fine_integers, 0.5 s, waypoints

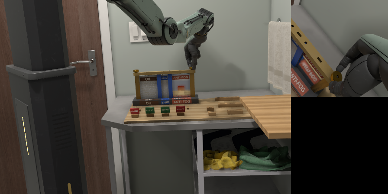R 734 341 197, 1 0 -100, 33 94 0, 14, tips 21 33 148, 20 78 150, 8 54 84, -13 50 75. Base. Camera -390 -937 444, 53 82 -23, 83 -56 -7
73367,34133,19697,5317,30863,-39,1400,2136,3269,14828,2046,7795,15010,817,5361,8420,-1349,5040,7497,0,0,0

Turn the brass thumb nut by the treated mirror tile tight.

73350,34139,19725,5327,30857,-54,99,266,4278,14858,3797,6842,14981,814,5356,8349,-1347,5039,7508,-3,0,1
